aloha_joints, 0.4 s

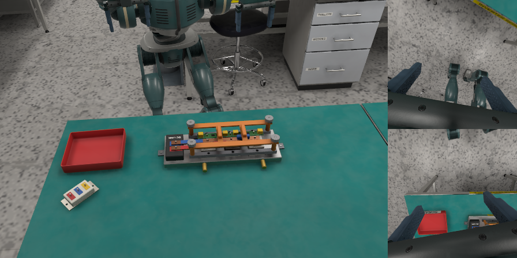R joints 149 34 -125 83 -45 101 -142, 435 -217 304, 0 0 -100, 0 100 0, 110. L joints 137 42 -115 92 124 -98 45, 442 224 235, 0 0 -100, 0 -100 0, 110. Torso joints 244. Base. Camera 1517 -257 780, -73 16 -67, 25 97 -4
[2.397, 0.729, -2.010, 1.611, 2.164, -1.704, 0.786, 1.00, 2.603, 0.587, -2.178, 1.445, -0.782, 1.758, -2.472, 1.00, 0.244, 0.000, 0.000, 0.000]

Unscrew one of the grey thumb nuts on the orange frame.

[2.393, 0.727, -2.011, 1.605, 2.163, -1.703, 0.782, 1.00, 2.598, 0.583, -2.178, 1.439, -0.783, 1.758, -2.475, 1.00, 0.244, 0.006, 0.001, 0.003]
